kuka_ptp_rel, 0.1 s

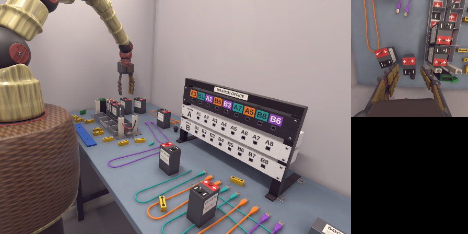R joints -26 38 20 70 0 52 120, 670 307 146, 0 0 -100, -100 7 0, 64. Torso joints 312. Base. Camera -89 -748 440, 73 60 -33, 65 -75 9

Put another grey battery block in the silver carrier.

PTP_REL {A1 0.01, A2 0.29, A3 0.13, A4 -0.11, A5 0.00, A6 -0.31, A7 -0.01}
